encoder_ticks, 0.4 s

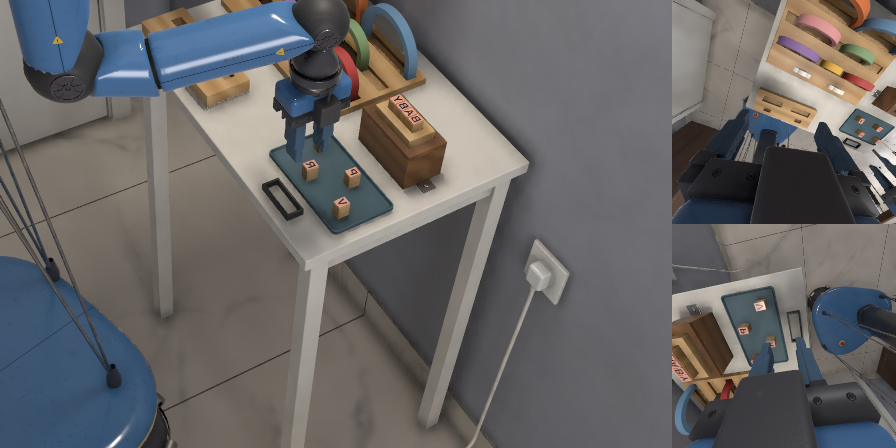R joints 33 -4 106 0 -102 71, 355 -395 124, 0 0 -100, -97 24 0, 34. L joints -30 30 84 0 -114 30, 530 -41 255, 0 0 -100, 0 -100 0, 94. Torso joints 817. Base. Camera -508 -1109 1243, 53 39 -75, 68 -73 9
2427,1998,3259,2052,888,2854,34,1710,2388,3001,2048,755,2386,94,817,0,0,2048

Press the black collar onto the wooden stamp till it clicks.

2438,1956,3206,2051,980,2842,34,1710,2388,3000,2048,755,2386,94,817,0,0,2048
